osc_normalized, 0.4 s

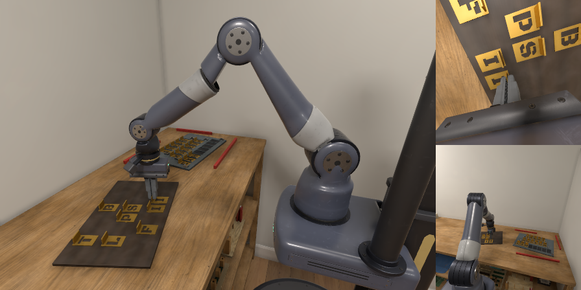R 556 98 30, 0 0 -100, 96 30 0, 3. Base. Camera 162 636 468, 29 -88 -39, -95 -32 1

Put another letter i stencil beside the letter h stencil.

[-0.001, 0.000, 0.069, -0.003, 0.001, -0.002, 1.00, 0.000, 0.000, 0.000]
